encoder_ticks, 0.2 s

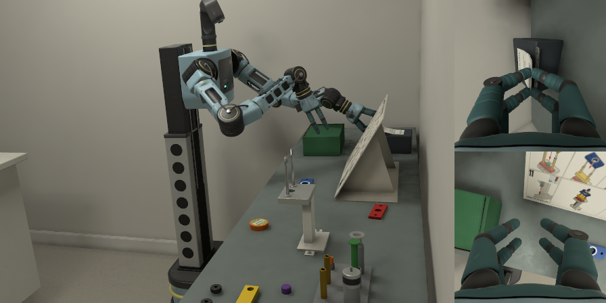R joints 44 39 -37 110 48 -97 120, 539 -188 153, 39 9 -92, 23 -97 0, 30, tips 19 -23 131, 19 23 131, -19 23 131, -19 -23 131. L joints 49 -3 -40 54 -7 -47 42, 740 29 103, 84 -6 -53, -53 4 -85, 0, tips 18 7 127, 19 -4 127, -19 -5 127, -19 6 128. Torso joints 690. Base. Camera 780 -2093 610, -30 92 -27, 95 29 -8
2547,2490,1624,3297,2589,950,3413,30,19,-23,131,19,23,131,-19,23,131,-19,-23,131,2605,2013,1592,2666,1967,1511,2526,0,18,7,127,19,-4,127,-19,-5,127,-19,6,128,690,0,0,2048

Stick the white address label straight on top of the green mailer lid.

2547,2490,1624,3298,2589,949,3413,30,19,-23,132,19,23,132,-19,23,132,-19,-23,131,2609,2030,1604,2759,1996,1426,2491,0,18,-3,123,19,12,117,-19,12,118,-19,-12,116,690,0,0,2048
